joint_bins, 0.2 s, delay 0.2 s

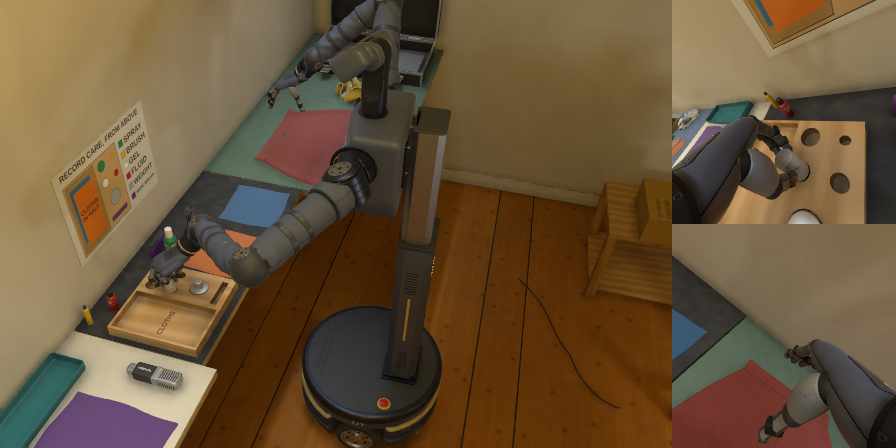R joints -4 132 -25 123 83 -14 46, 440 -424 234, 0 0 -100, 100 0 0, 96, tips 15 -12 123, 21 106 124, 4 106 125, -13 107 122, -28 104 102. L joints 69 62 -92 106 31 -70 100, 562 350 79, 11 -3 -99, -79 -60 -7, 24, tips 15 -27 124, 23 -66 126, 6 -65 124, -10 -43 56, -22 -42 51. Torso joints 719. Base. Camera -189 1435 1343, 17 -74 -65, -97 -24 1

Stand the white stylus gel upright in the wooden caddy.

129 128 128 129 127 128 129 255 128 128 128 128 128 128 128 128 128 128 128 128 128 128 128 126 123 125 130 115 116 132 24 128 128 128 128 128 128 128 128 128 128 128 128 128 128 128 128 128 128 128
